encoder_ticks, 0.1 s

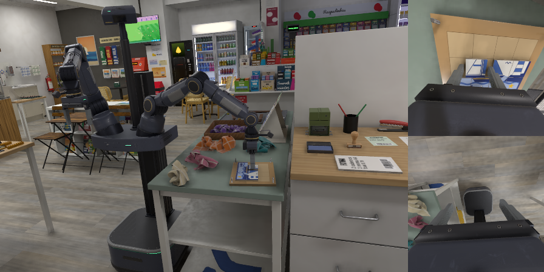R joints -46 35 -18 83 -7 74 33, 445 4 306, 0 0 -100, 0 -100 0, 110. L joints 67 49 -26 60 29 54 3, 190 761 31, 13 2 -99, 98 14 13, 57. Torso joints 558. Base. Camera 1470 976 576, -90 -32 -28, -31 95 -8
1519,2450,1845,2991,1966,2888,2429,110,2812,2610,1757,2728,2379,2657,2078,57,558,0,0,2048

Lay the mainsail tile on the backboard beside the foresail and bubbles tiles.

1519,2450,1845,2990,1966,2888,2429,110,2821,2605,1769,2735,2392,2652,2064,57,558,0,0,2048
